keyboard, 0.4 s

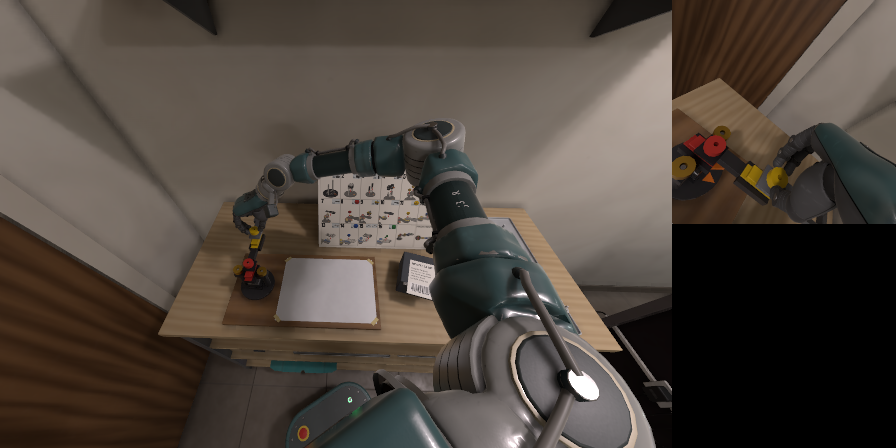R -241 512 411, -7 100 0, -100 -7 -4, 18, tips 14 31 124, 24 64 126, 6 63 125, -9 40 58, -21 40 53. Base. Head -29 50. Camera 694, 0 77 64, 100 0 0

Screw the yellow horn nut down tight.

> f1 s1 k1 e19 x15 thumb 0 -4 1 index 0 2 0 middle 0 3 0 ring -1 1 0
